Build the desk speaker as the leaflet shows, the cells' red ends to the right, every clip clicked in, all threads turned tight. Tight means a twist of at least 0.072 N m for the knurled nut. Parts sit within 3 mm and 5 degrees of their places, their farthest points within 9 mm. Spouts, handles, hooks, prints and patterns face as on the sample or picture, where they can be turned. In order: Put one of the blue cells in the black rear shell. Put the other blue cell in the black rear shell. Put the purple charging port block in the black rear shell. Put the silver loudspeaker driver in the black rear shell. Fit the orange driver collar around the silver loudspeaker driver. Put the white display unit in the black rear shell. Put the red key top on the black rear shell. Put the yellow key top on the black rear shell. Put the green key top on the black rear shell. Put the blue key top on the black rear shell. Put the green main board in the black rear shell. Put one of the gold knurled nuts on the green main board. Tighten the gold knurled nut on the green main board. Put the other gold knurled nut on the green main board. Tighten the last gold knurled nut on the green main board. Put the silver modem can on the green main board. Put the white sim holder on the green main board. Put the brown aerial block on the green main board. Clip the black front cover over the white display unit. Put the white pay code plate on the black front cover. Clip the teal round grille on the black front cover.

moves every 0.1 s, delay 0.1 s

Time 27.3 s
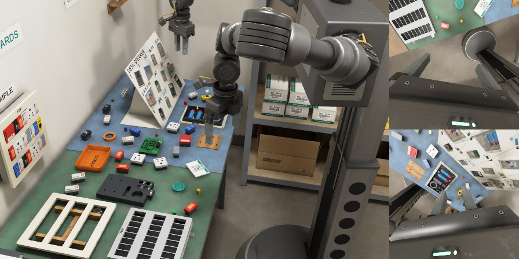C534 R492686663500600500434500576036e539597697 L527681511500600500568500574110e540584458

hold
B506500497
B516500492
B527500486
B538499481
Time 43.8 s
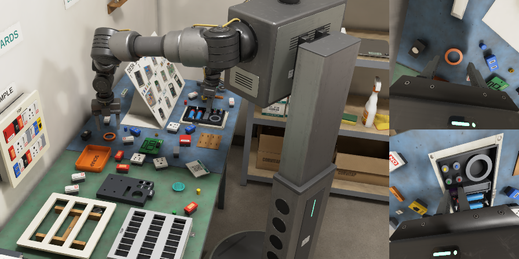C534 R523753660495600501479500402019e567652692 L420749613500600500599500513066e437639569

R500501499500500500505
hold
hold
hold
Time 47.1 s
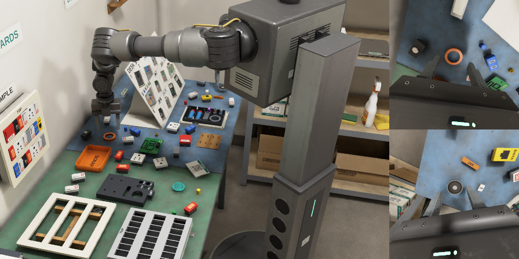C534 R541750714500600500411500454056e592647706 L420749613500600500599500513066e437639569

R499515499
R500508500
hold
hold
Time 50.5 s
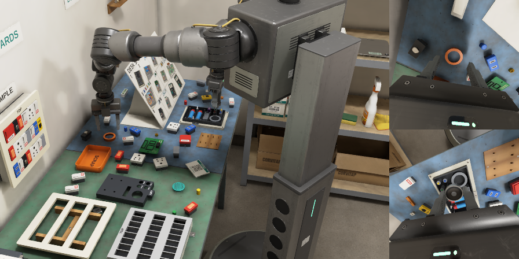C534 R530739646500600500470500405039e564645692 L420749613500600500599500513066e438639569

R500518494499492500500
R500511499
R500505500
hold
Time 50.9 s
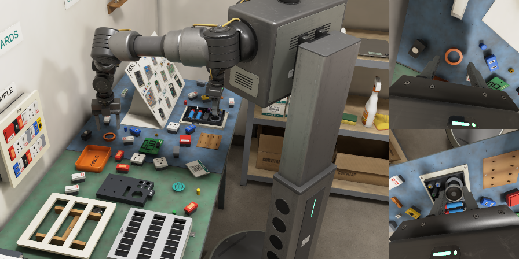C534 R529745644500600499479499402039e562650688 L420749614500600500599500513066e438639569

hold
hold
R501506500
R501512500
R501516499
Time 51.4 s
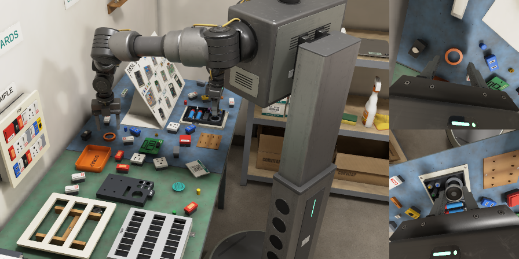C534 R529746644500600500479500402039e562650688 L420749613500600500599500513066e438639569

R500515499
R500513500501500500500
R500510500
hold
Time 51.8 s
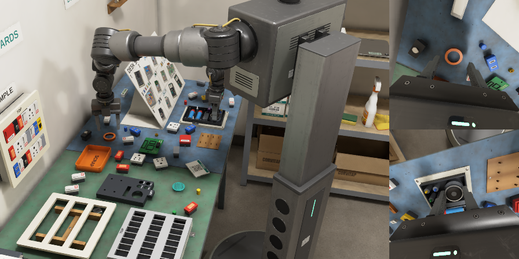C534 R529753644500600500479500402039e562655686 L420749613500600500599500513066e438639569

hold
hold
L500506499500500500494
R500501500500500500510 L500513499
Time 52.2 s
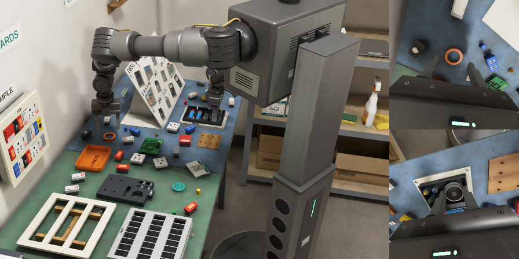C534 R529753644500600500479500402039e562656686 L420749614500600500599500513066e438639569

R500501500500500500507 L500521499
L500524499
L500520499
L500512500
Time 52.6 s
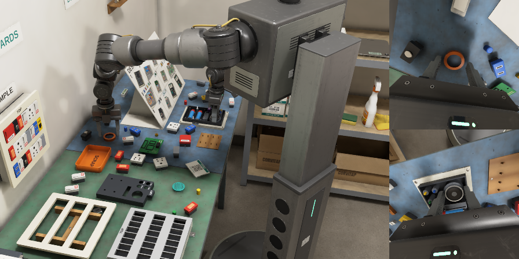C534 R529753644500600500479500402046e562656686 L420757613500600500599500513060e440645571

hold
L500501500
hold
L500500500500500500460
L500500500500500500460
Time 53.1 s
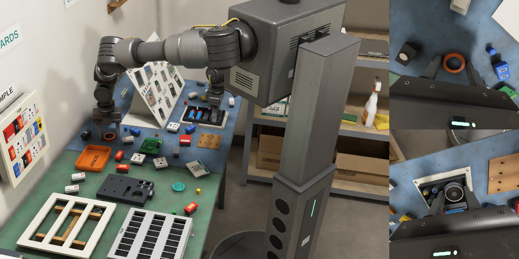C534 R529753644500600500479500402046e562656686 L420759613500600500599500513060e441647571

L500500500500500500460
L500500500500500500460
L500500500500500500490
L500500500500500500490
L500500500500500500490
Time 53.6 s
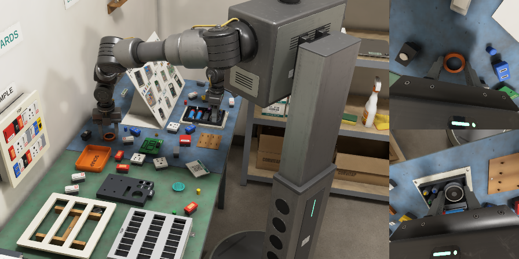C534 R529753644500600500479500402046e562656686 L420759613500600500599500513049e441647571

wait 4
R500494500 L500493500
R501485501 L501485500500501500500
R503471503500499500500 L504473500500506500500
R508459506e503469515 L510467500500512500500
R514452513500498500500e508460520 L520466501500518500500
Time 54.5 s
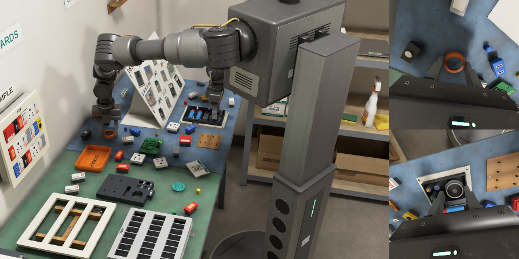C534 R530748644500600500479500402046e563652688 L420754613500600500599500510049e439643570

R520451520500498500500e513451523 L531472500499520500500
R525453524500498500500e520448525 L541480501499520500500
R527454527500498499500 L548487502500520499500e498492498
R528455527500498499500 L553493502500521499500e500503500
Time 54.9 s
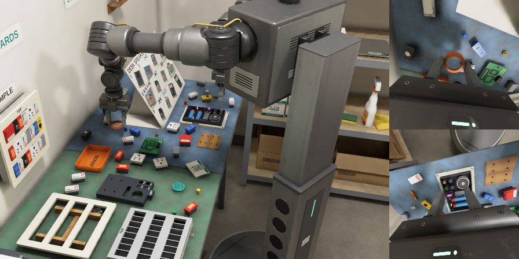C534 R536729651499600501481500402046e567634696 L431742613499600500599501485049e436632567

R527455527500498500500e535450520 L556497503500521499500e503504506
R528455527500498500500e538448517 L557500504500521500500e507502517
R528454527499498499500 L556501507500520500500
R528455527499498499500 L554502509500520500500
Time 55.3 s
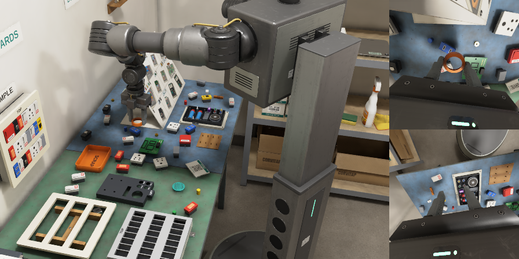C534 R547711662499600501484501401046e581615705 L452741615500600500590500457049e437632570

R527455527500497499500 L553503511500521500500
R527456527500497500500e550463504 L552505512500521500500
R525459524500497500500e547458498 L550506513500520500500
R521467520e540465496 L548505514499520499500
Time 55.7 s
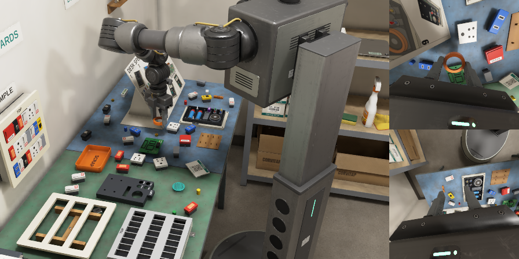C534 R558693673500600500488500401046e601600709 L473742619500600500575501434049e443635581

R515474514 L547503516500521500500
R509484509500499499500 L545501518500521500500e530502535
R504492506 L545499519500521500500e532498535
R501497503 L543497520500520500500
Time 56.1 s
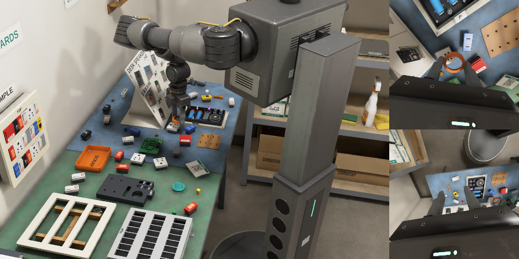C534 R565682679500600500490500401046e614590707 L492743625500600500553500415049e454637595

L542496520500520500500
L542494521500520500500
L541494521500521500500
L538495520500520500500
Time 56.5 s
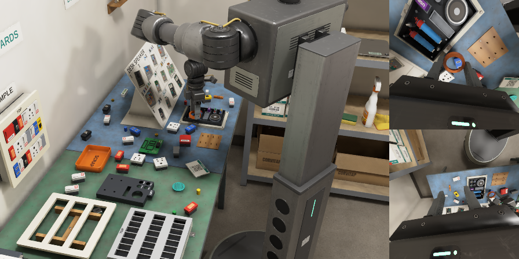C534 R565681680500600500490500401046e614589707 L509742633500600500527500404049e467637608

L536499520500520499500
L532504518500520499500e530510515
L528509515501520500500e524518509
L520514510501518500500e517524503
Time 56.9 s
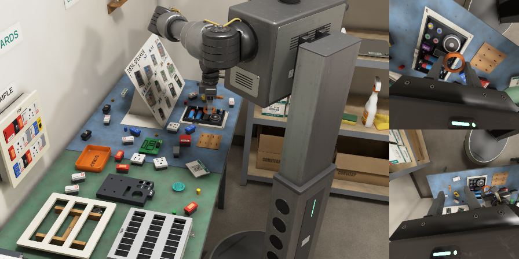C534 R565681680500600500490500401046e614589707 L523741641500600499500499400049e480637616

L512516506501514500500e510524499
L504514503500508500500e505520497
L502509500500504500500e502514497
L500504500e500508498
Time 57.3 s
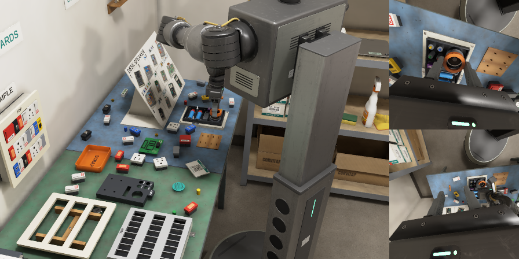C534 R565681680500600500490500401046e614589707 L529747644500600500480500402049e485646616

hold
hold
hold
hold
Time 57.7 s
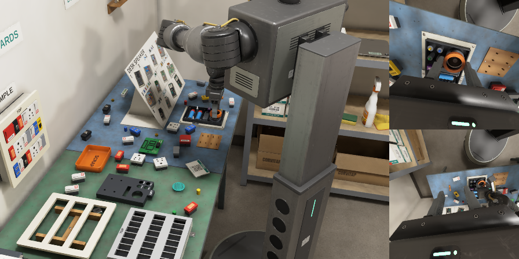C534 R565681680500600500490500401046e614589707 L529748644500600500479500402049e485648616

L499502498
L499504497
L499505498
L500506499
L500508500
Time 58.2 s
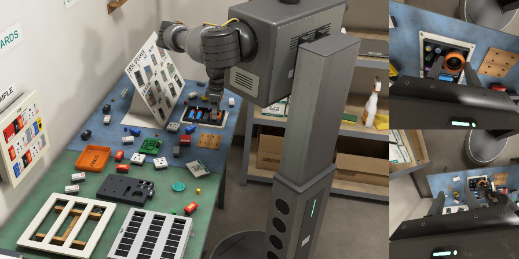C534 R565681680500600500490500401046e614589707 L529750644500600500479500402049e485649615

L500510500
L499511500
L499513500
L499511499499501500490
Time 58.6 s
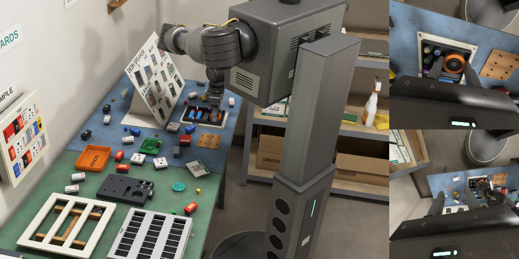C534 R565681679500600500490500401046e614589707 L529753644500600500479500402048e486651615

L500510499500500500490
L500510499500500500490
hold
hold
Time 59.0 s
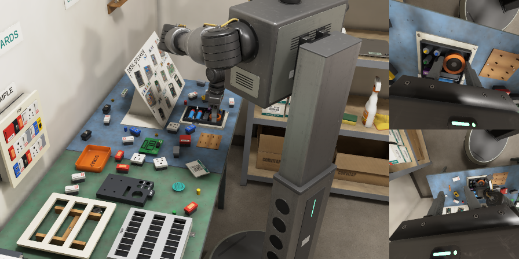C534 R565681679500600500490500401046e614589707 L529753644500600500478500402048e486652615

hold
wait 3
L500504499
L500500499
L500499499
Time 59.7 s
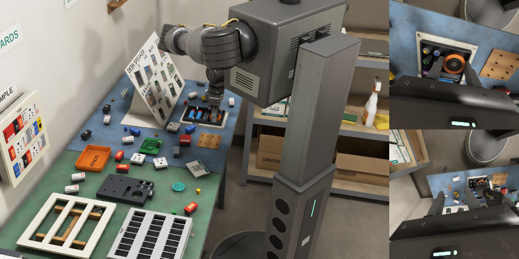C534 R565681679500600500490500401046e614589707 L529753644500600500478500402048e486652615

L500498499
hold
hold
hold
L500498499500499500510
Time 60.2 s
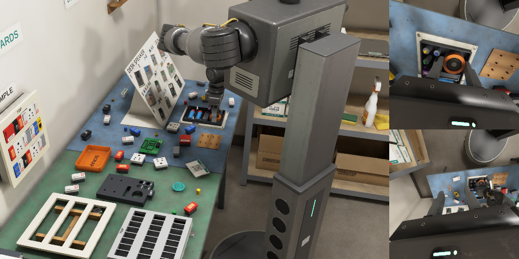C534 R565681680500600500490500401046e614589707 L529753644500600500478500402048e486652615

L500498499500499500507
hold
hold
hold
hold
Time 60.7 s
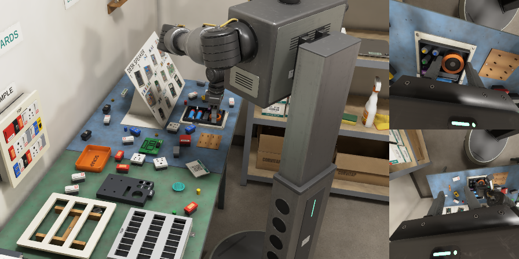C534 R565681679500600500490500401046e614589707 L529753643500600499479499402055e486652615

R501501501500500500486 L500495502
L500489502
L497475499
L491458495
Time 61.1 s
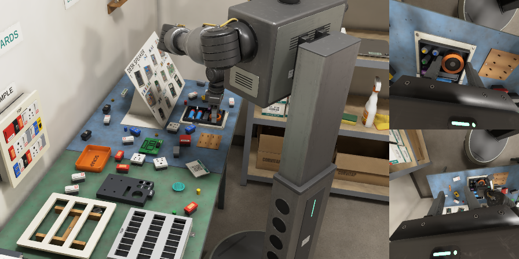C534 R565682680500600500490500401039e614589707 L529753643500600498479498402055e486652615

L481442487e467457495
R500499496 L473451475
L466458471
L462461470
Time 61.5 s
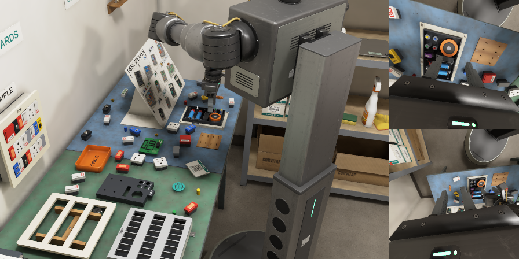C534 R565681679500600500490500401032e614589707 L523735639500600500479500402055e476639613

L460462470e456465471
Re500500500 L461462468e462455471
L462462467e466452469
L462461466
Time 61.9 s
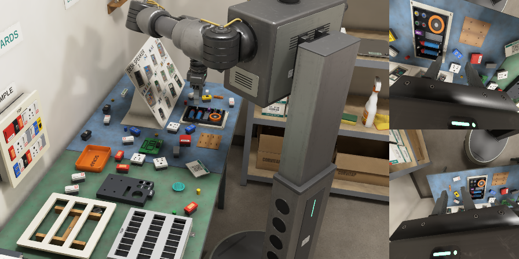C534 R565682680500600500490500401032e614589707 L508720627500600501479500402055e460625602

L462462467
L461462469
L462463469
L462463469
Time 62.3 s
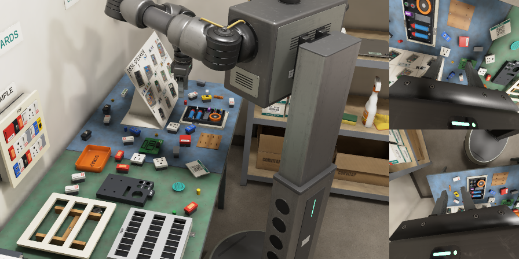C534 R565682680500600500490500401032e614589707 L493705615500600501479501402055e447609586

L462462468
L463462469e483468441
L467467472e492465448
L474473478e497471458
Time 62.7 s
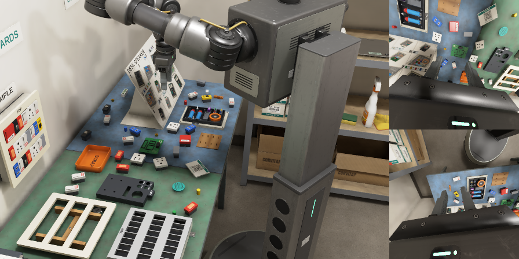C534 R565682680500600500490500401032e614589707 L478690602500600500479500402055e438598564

L482482485e498483470
L489489492
L495495497
L498498499
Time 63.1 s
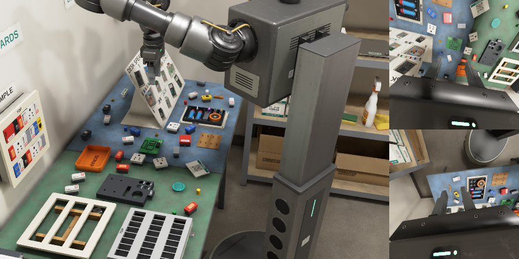C534 R565681680500600500490500401032e614589707 L470682595500600500479500402055e436590550

hold
hold
hold
B502500503
B506500513
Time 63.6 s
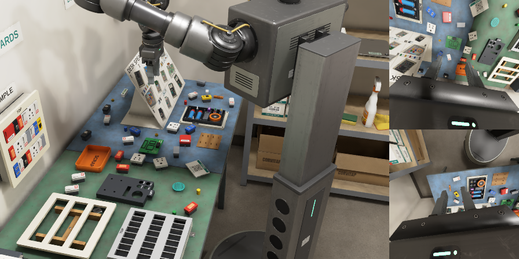C534 R565681680500600500490500401032e614589707 L470681595500600500479500402055e436589549

B513500528
B521501543
R495501501 L496502500 B527501555
B531502565
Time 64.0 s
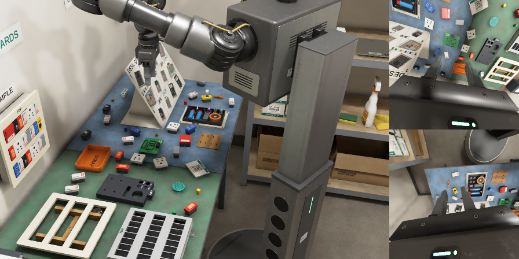C534 R555681682500600500497500400032e601589713 L465681591499600500486500401055e434589543

B535502572
L499500498 B537503575
B537503576
R500499499 B536503575
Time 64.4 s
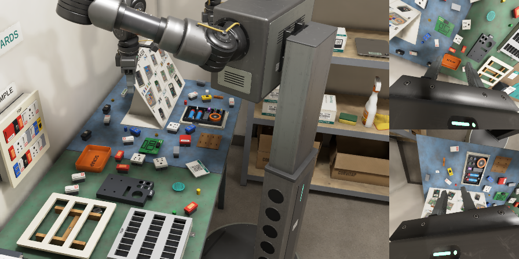C534 R519682684500600500517500401032e559589723 L450682576500600500506500400055e430589523

B533503567
B530502560
L502499500 B525502549
R503499500 B519501537
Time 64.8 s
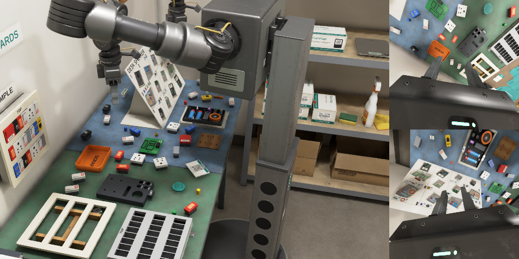C534 R484682677500600500537500407032e516589724 L439682558500600500526500404055e431590502

B512501523
R504499501 B505501509
R504500502 L503499502
hold
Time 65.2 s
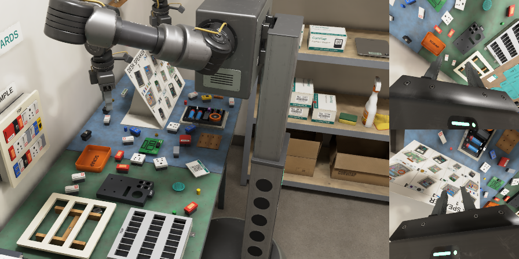C534 R471682673501600500544500410032e499589723 L436682551500600500534500406055e432589494

hold
hold
R498500499
hold
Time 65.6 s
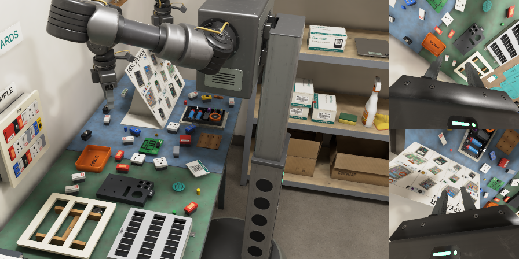C534 R473682674500600500544500410032e500590723 L437681552500600500534500406055e432589495

hold
hold
hold
hold
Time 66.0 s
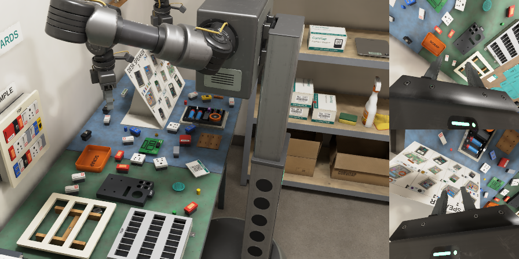C534 R473681674500600500544500410032e500589723 L437682551500600500534500406055e432589495

R495501504500499500500 B500500500
R489501509500498500500
R480502518500496500500
R471503526500493500500
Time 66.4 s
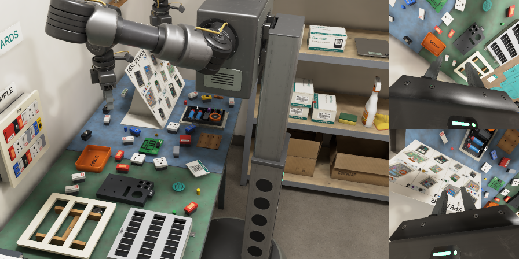C534 R471682675500600500545500411032e500590724 L436682551500600500534500406055e432589495

R461503531500492500500
R453503531500491500500e491504495
R449505527500490501500e483502488
R449510523501489501500
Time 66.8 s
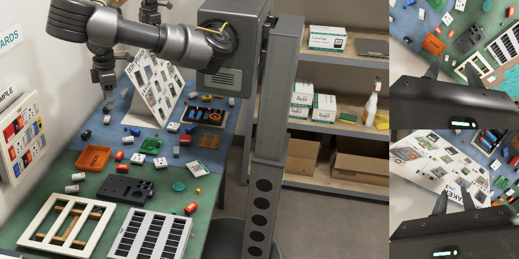C534 R457683686501600499554499416032e499593724 L437681552500600500534500406055e432589495

R452519522501489501500
R457529522501489501500
R463539522501489501500
R469544520500488501500
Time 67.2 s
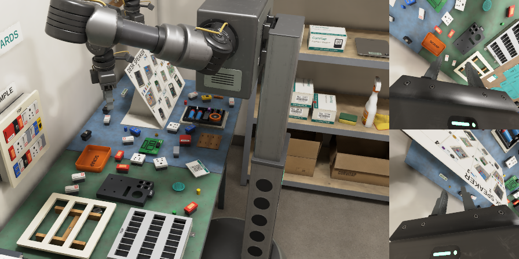C534 R438690695501600500566499425032e490597718 L437682551500600500534500406055e432589495

R475549517500486501500
R480552514500484501500e482538489
R486555510501483501500e484541489
R490556508501483501500e488546491
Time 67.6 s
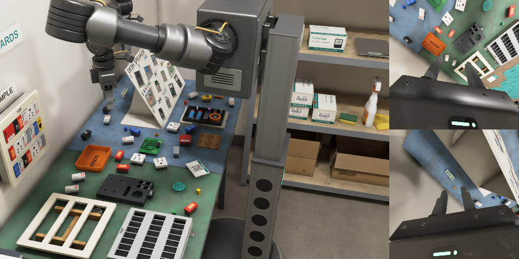C534 R428708702501600499578499438032e482611713 L437682551500600500534500406055e432590495

R493558506501482501500e489547490
R495558504500481501500e491546488
R496554503500481501500e491543486
R497547501500483501500e493536485
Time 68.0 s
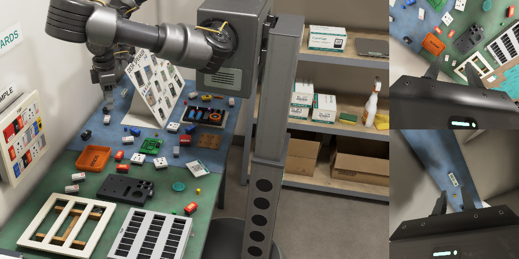C534 R424731705500600500591500459032e477628709 L437682551500600500534500406055e432590495

R499538500501487500500e495532485
R500527499501491500500e498525489
R500516500500494501500
R500509500500496501500
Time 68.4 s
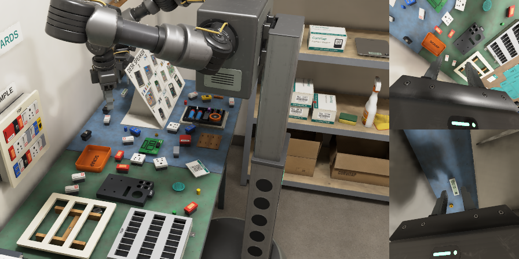C534 R424746705501600500597499477032e475641703 L436682551500600500534500406055e432589495

R500504501
hold
hold
hold
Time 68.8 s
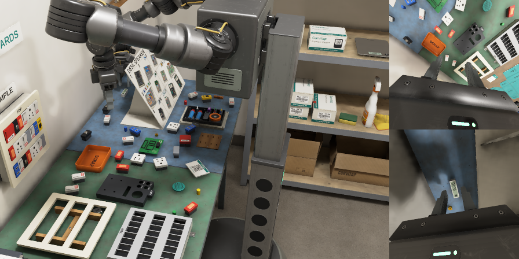C534 R424749705500600500598500480032e475643702 L437682551500600500534500406055e432589495

R500505499500500500494
R500511498
R500518498
R499519499
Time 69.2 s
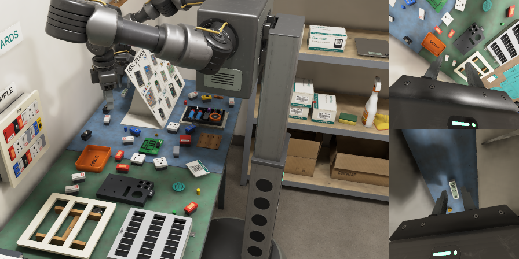C534 R424752705500600500598500480032e475645701 L437682551500600500534500406055e432589495

R500515500
R500509500
R500504500
hold
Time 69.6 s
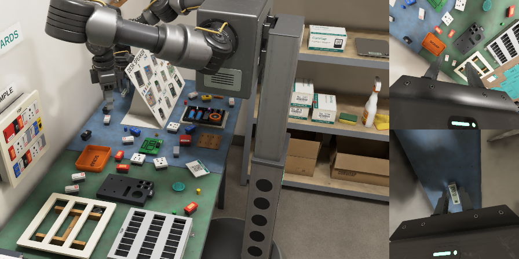C534 R423757705500600500598500480026e474650698 L436682551500600500534500406055e432589495

hold
R500500500500500500474
hold
hold
hold
